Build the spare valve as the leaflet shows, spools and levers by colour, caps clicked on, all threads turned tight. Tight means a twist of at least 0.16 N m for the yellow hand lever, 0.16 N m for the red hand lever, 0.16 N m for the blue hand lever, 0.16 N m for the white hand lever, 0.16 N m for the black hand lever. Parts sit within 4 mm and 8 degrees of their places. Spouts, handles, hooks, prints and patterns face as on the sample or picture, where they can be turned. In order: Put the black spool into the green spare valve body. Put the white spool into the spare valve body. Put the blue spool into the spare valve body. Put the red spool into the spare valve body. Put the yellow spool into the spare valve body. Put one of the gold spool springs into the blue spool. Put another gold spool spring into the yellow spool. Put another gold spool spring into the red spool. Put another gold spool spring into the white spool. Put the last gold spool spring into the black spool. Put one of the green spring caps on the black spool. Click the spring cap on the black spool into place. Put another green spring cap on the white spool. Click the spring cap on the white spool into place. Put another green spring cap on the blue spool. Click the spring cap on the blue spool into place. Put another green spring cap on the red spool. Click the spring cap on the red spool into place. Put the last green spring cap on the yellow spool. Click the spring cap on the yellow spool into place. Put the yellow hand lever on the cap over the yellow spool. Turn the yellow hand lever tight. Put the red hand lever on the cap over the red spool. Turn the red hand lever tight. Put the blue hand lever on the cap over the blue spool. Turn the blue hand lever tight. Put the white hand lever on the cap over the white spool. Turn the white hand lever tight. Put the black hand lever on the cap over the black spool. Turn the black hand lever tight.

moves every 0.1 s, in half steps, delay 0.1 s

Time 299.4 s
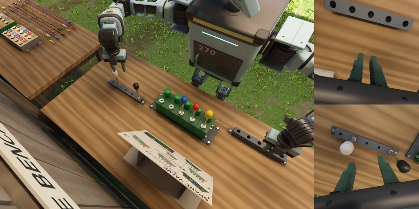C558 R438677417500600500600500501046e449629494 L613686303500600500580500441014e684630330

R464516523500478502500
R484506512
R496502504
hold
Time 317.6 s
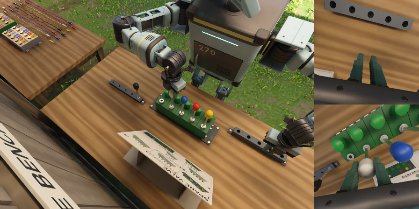C558 R512670368501600500552500415030e458619423 L613686303500600500580500441014e684630330

R494500498504608502500
R494500498504600502500
R494500500504564502500
hold
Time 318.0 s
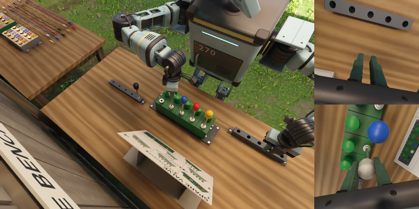C558 R512670368501600499470499404030e458617424 L613686303500600500580500441014e684630330

hold
hold
R494500500502454500512e500494500
R494500500500408502500
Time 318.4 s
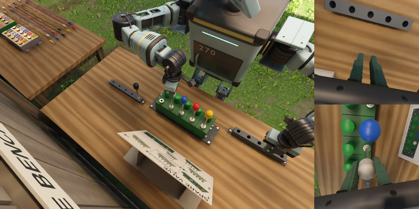C558 R512670368501600499467499406030e458617424 L613686303500600500580500441014e684630330

R498500500500392500500
R502498500500390500500
R502500500500392500500
R500500500498392500500e500506498
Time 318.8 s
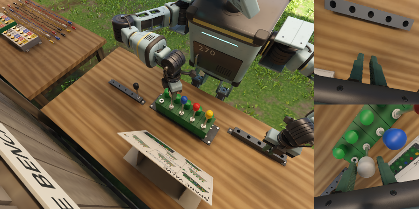C558 R512670368500600500540500408042e458618423 L613686303500600500580500441014e684630330

R500502502498390500500
R500500502498390500500
R500500500498388500500e500506500
R500500498498390500500
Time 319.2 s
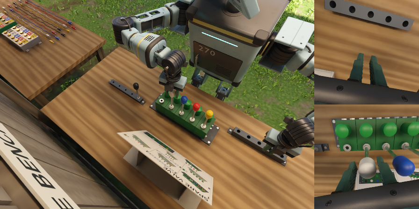C558 R512670368500600500594500467042e458621423 L613686303500600500580500441014e684630330

R500500500498390500500
R500502500498390500500
R500500500498390500500e500504498
R500500500498390500500
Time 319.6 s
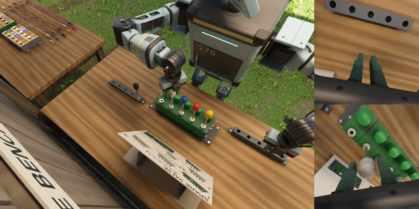C558 R512670368500600500588500547042e458623423 L613686303500600500580500441014e684630330

R500500500498390500500
R500500500498392500500e502504500
R500500500498390500500
R500500500498390500500
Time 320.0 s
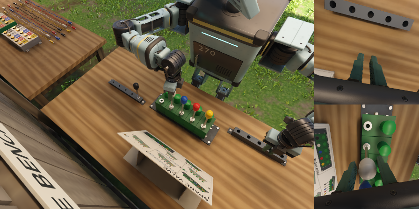C558 R512670368500600500525500597042e458624423 L613686303500600500580500441014e684630330

R500502500500390500500
R500498500498404500460e500500498
R500500500500480500460
R500500500500564500468
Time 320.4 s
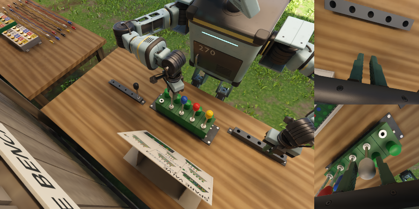C558 R512670368500600500449500586032e458625422 L613686303500600500580500441014e684630330

R500500500502602500500
R500500500502608500500e500490500
R500500500502608502500
R500500500504608502500
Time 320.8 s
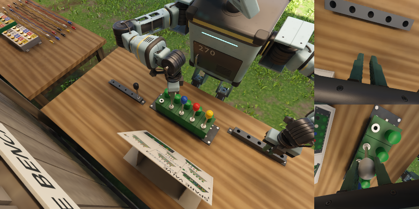C558 R512670368501600499518500598030e458623423 L613686303500600500580500441014e684631330

R500500500504608500500
R500500498504608498500e502490500
R500500498504608498500
R500500498502610498500
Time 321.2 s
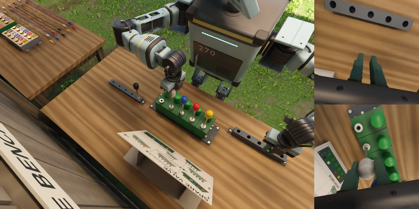C558 R512670368500600499577501563030e458622423 L613686303500600500580500441014e684630330

R498500498502608498500
R498500498502608498500e500490502
R498500496502610498500
R498500496502608498500
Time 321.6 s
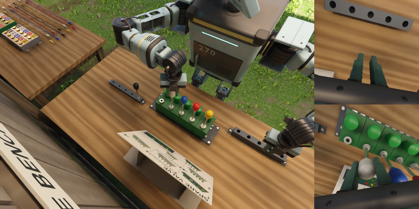C558 R512670368500600500599500487030e458621423 L613686303500600500580500441014e684630330

R496500496502606500500
R496500498502610500500e500488502
R496500498500610502500
R496500498502608502500
